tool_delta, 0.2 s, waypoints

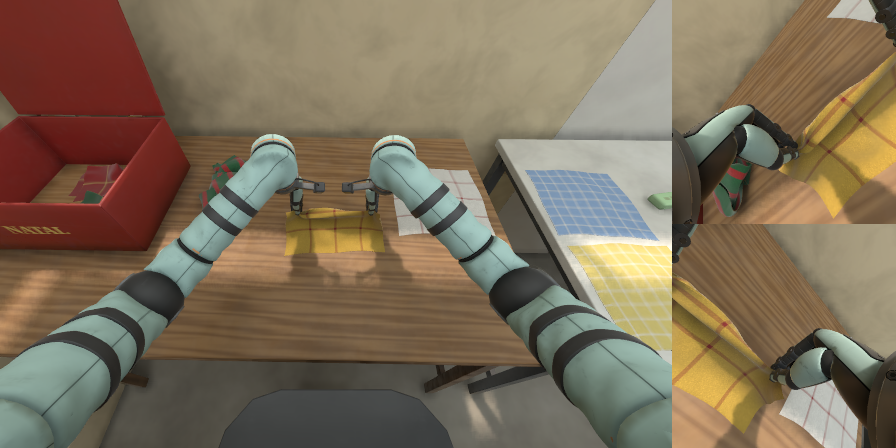R 85 496 426, -1 98 -19, 1 19 98, 0, tips 13 33 105, 19 42 106, 3 38 104. L -93 496 428, 0 98 -20, -1 -20 -98, 0, tips 14 -31 104, 18 -39 105, 3 -36 105. Base. Head 0 46. Camera 1375, 0 79 61, 100 0 0

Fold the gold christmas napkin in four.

R500476480494500500500t503528486i497481490m502493496 L499525480506500500500t502475489i497518490m502507495 E500500
